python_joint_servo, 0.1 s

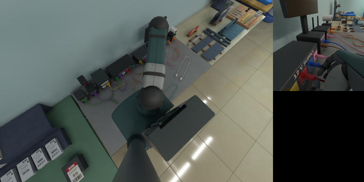R joints 45 71 115 -57 59, 449 -336 31, 67 6 -74, 3 -100 -5, 4, tips 18 33 106, 18 61 108, 6 44 74. Torso joints 778. Base. Head -38 69. Camera -16 139 903, 29 -22 -93, -61 -79 0
arm.servo_j([0.784, 1.232, 2.010, -0.995, 1.025])
arm.gripper.move(0.004)
arm.move_thumb(0.018, 0.033, 0.106)
arm.move_index(0.018, 0.061, 0.108)
arm.move_middle(0.006, 0.044, 0.074)
torso.move(0.778)
base.move(0.000, 0.000, 0.000)
head.move(-0.656, 1.200)

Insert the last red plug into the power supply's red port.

arm.servo_j([0.778, 1.242, 1.998, -0.991, 1.028])
arm.move_thumb(0.018, 0.033, 0.107)
arm.move_index(0.019, 0.061, 0.108)
arm.move_middle(0.006, 0.044, 0.075)
base.move(0.000, 0.000, 0.001)
